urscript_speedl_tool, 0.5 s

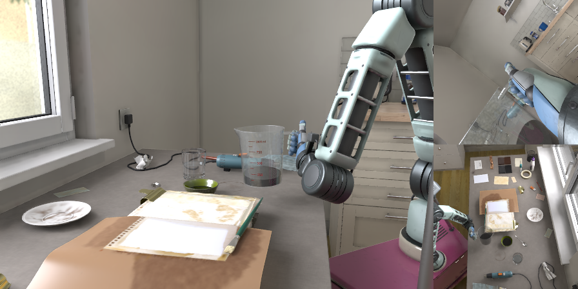R 164 163 923, -74 -21 64, 67 -12 73, 0, tips 46 84 66, 19 40 57, 4 42 56, -10 40 54, -25 41 60. Camera 348, 0 20 98, 100 0 0

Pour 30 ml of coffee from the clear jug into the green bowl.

speedl(in_tool([0.002, -0.001, 0.012, 0.03, -0.04, -0.01]), a=5)
rq_move(255)
set_thumb([0.000, 0.000, 0.000])
set_index([0.002, -0.002, -0.004])
set_middle([0.000, 0.002, -0.008])
set_ring([0.000, 0.002, -0.008])
set_little([0.000, -0.003, -0.006])
